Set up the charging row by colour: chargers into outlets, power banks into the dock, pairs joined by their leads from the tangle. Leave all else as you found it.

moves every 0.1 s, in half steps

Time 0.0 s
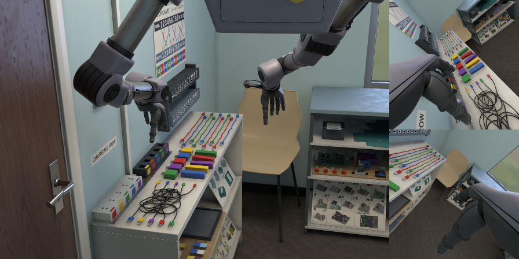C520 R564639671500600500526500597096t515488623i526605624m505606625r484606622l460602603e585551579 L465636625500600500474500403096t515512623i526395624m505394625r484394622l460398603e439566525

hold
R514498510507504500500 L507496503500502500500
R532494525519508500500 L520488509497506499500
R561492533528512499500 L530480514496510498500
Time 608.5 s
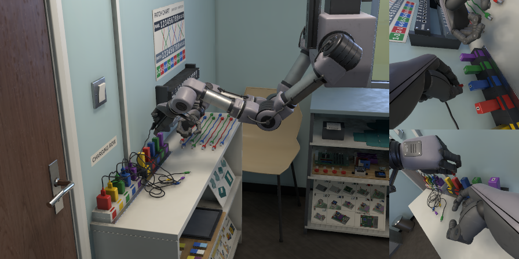C520 R492668703525548416403515480010t516529608i522564610m505543574r489540566l473538559e585649740 L456656691433574500502502400005t521460624i521446622m505434625r489467567l474468561e565636665

hold
hold
hold
hold
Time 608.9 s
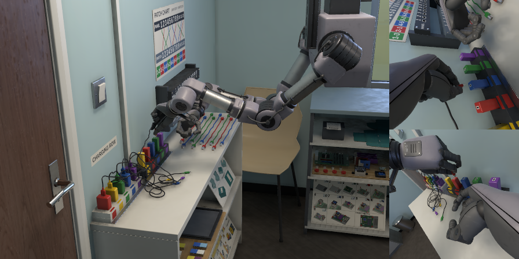C520 R492668703525548416403515480010t516529608i522564610m505543574r489540566l473538559e584649740 L456657691433574500502502400005t521460624i521446622m505434625r489467567l474468561e564636666

hold
hold
hold
R499500498 L488502489492506503500
R498502497 L473502477485512502500
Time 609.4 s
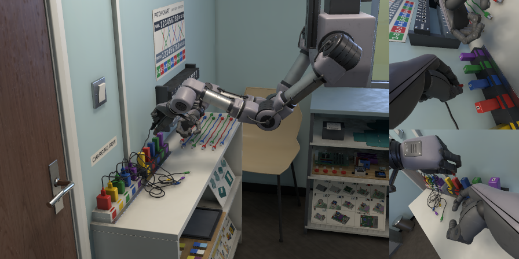C520 R492668703525548416403515480010t516529608i522564610m505543574r489540566l473538559e584649740 L456657690432574500501500400005t521460624i521446622m505434625r489467567l474468561e564635665

R497502492 L461504461479516504500
R497500492 L460508455477518505500
R499500494 L472520463482514502500
R500502496 L484530479489508502500
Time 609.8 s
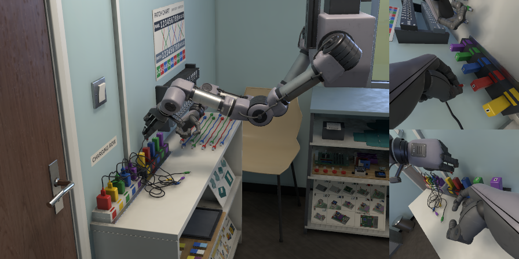C520 R491668702525548416403515480010t516529608i522564610m505543574r489540566l473538559e584649739 L448659682430572497489485402005t521460624i521446622m505434625r489467567l474468561e555629660

L495522492
L501510497
hold
L498500501
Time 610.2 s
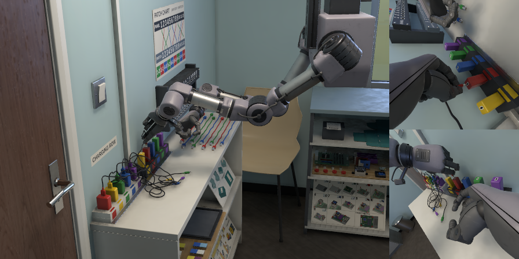C520 R491669702525548416403515480010t516529608i522564610m505543574r489540566l473538559e584649739 L447662681430571497488484402005t521460624i521446622m505434625r489467567l474468561e555629659

hold
hold
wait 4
R502500499
hold
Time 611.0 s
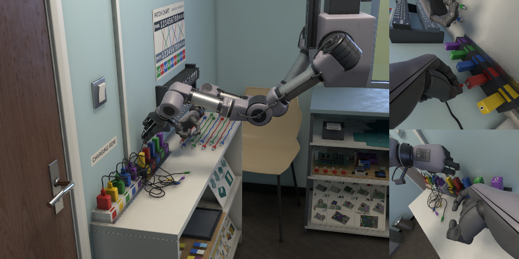C520 R491669701525548416403515480010t516529608i522564610m505543574r489540566l473538559e584649739 L447662681430571497488484402005t521460624i521446622m505434625r489467567l474468561e555629659

hold
hold
L500506500502508499500
L501510497503514498500
L501508497503512498500
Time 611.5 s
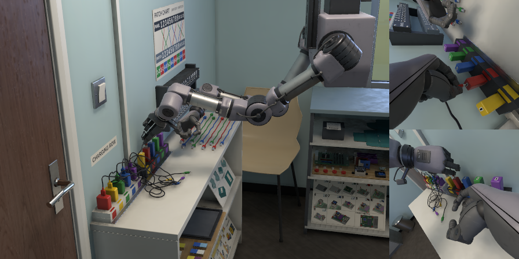C520 R491669701525548416403515480010t516529608i522564610m505543574r489540566l473538559e584649739 L447663681430572501483485403005t521460624i521446622m505434625r489467567l474468561e554628657

hold
hold
hold
hold
hold
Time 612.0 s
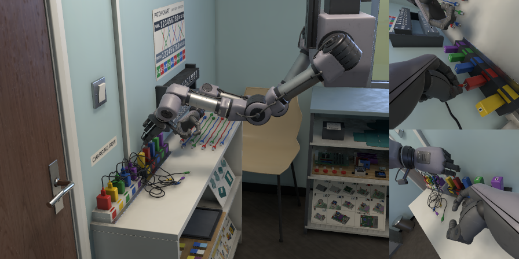C520 R491669701525548416403515480010t516529608i522564610m505543574r489540566l473538559e584649739 L447663681431572503481486403005t521460624i521446622m505434625r489467567l474468561e553627656

L499500498
L499502498
hold
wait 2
L500500500500498500500
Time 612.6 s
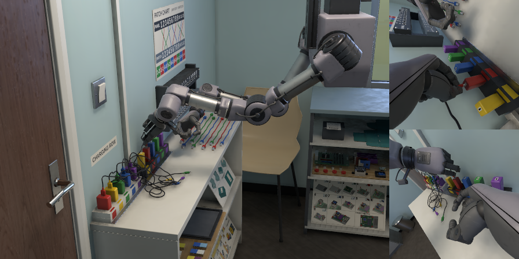C520 R491669701525548416403515480010t516529608i522564610m505543574r489540566l473538559e584649739 L447664681431572503481486403005t521460624i521446622m505434625r489467567l474468561e553627656

L501502502
L501504502
L500504500
L500506500
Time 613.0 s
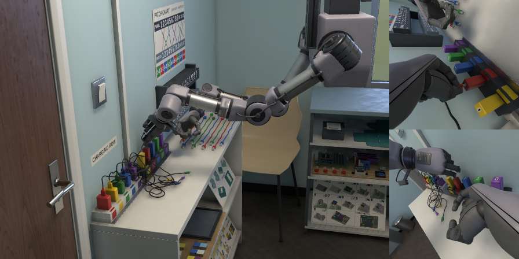C520 R491669701525548416403515480010t516529608i522564610m505543574r489540566l473538559e584649739 L447664681431572502482486403005t521460624i521446622m505434625r489467567l474468561e553627656

L500508500503500501500
L502508499504500500500
L502510499
L502510499502500499500
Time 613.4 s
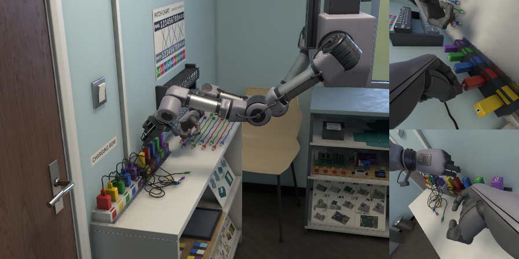C520 R491669701525548416403515480010t516529608i522564610m505543574r489540566l473538559e584649739 L447665681430572504482488402005t521460624i521446622m505434625r489467567l474468561e553628656

hold
hold
hold
L504510500502500499500
L504510500503500498500
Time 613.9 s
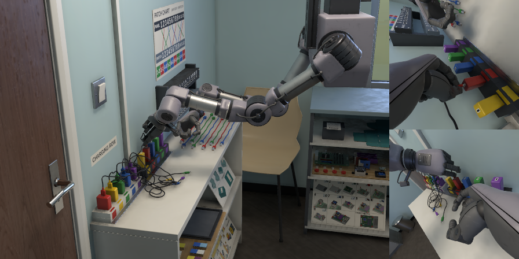C520 R491669701525548416403515480010t516529608i522564610m505543574r489540566l473538559e584649739 L447665681430572504482488402005t520460624i521446622m505434625r489467567l474468561e554628656

L504512500
L504514500502498499500
L504514500501492497500
L504512500501490497500
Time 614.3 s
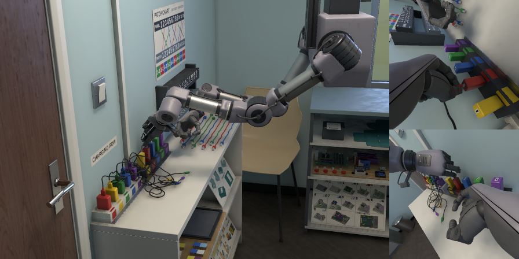C520 R491669701525548416403515480010t516529608i522564610m505543574r489540566l473538559e584649739 L447665681431572504484490402005t520460624i521446622m505434625r489467567l474468561e554629656

L504512500499502498500
L504512500500516500500
L503512498500512500500t501497499
L503512498501500497500t503495498
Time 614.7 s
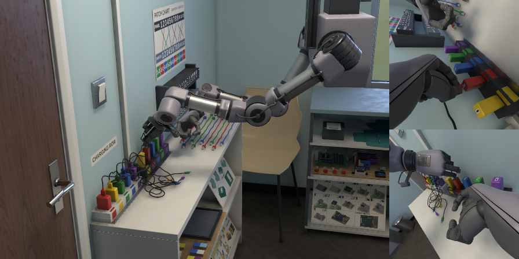C520 R491668701525548416403515480010t516529608i522564610m505543574r489540566l473538559e584649739 L447665680431572507480490403006t520462624i521447622m505434625r489467567l474468561e553628654

L504512500501496497500t503490497
L503508498t504478493
Lt504468489
Lt504460483
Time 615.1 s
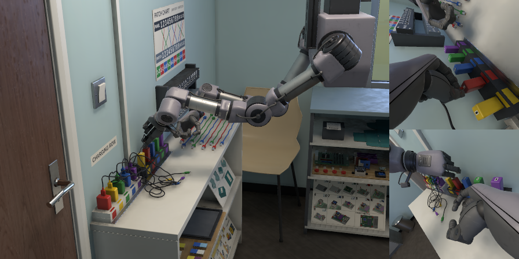C520 R491669701525548416403515480010t516529608i522564610m505543574r489540566l473538559e584649739 L447665681431572506481491402009t522467626i521453619m505434625r489467567l474468561e553628655

hold
hold
Lt499488495
Lt499483492
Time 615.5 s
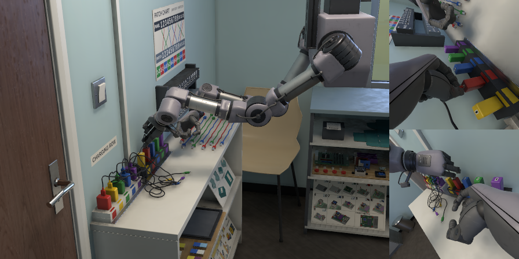C520 R491669701525548416403515480010t516529608i522564610m505543574r489540566l473538559e584649739 L447665681431572506481491402008t521465626i521451620m505434625r489467567l474468561e553628655

L503508501t499477489
L500506500t501468485
L498506501t503460481
L498504504t505457478
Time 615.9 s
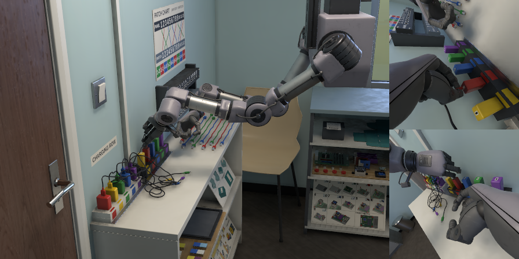C520 R491669701525548416403515480010t516529608i522564610m505543574r489540566l473538559e584649739 L447666681431572506482491402008t519466625i521452619m505434625r489467567l474468561e553628655

hold
hold
L498506501499500494500
L498504501496500486500
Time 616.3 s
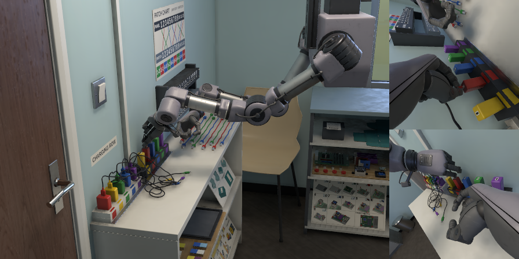C520 R491669701525548416403515480010t516529608i522564610m505543574r489540566l473538559e584649739 L447666681431573506482490402006t519463625i521450620m505434625r489467568l474468561e552626655

L497504502494500483500
L498504501495500484500
hold
L501506502500500496500
